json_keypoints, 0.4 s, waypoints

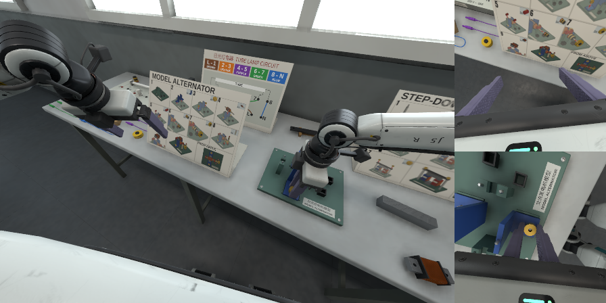R 423 -146 43, 1 0 -100, -99 11 -1, 26. L 429 342 192, 41 7 -91, 18 -98 0, 128. Base. Head 12 48. Camera 147 16 496, 65 14 -75, 21 -98 0
{"right": {"points": [422.2, -146.7, 162.8, 446.2, -149.0, 43.0, 400.2, -143.9, 42.7]}, "left": {"points": [380.1, 333.3, 301.4, 442.3, 269.1, 192.3, 416.3, 414.8, 192.2]}, "base": [0.0, 0.0, 0.000], "head": [0.214, 0.844]}

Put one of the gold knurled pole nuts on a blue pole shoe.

{"right": {"points": [422.9, -145.6, 162.8, 454.4, -148.6, 43.1, 393.5, -142.0, 42.6]}, "left": {"points": [380.1, 333.5, 301.4, 442.3, 269.3, 192.4, 416.3, 415.0, 192.2]}, "base": [-0.2, 0.0, 0.000]}
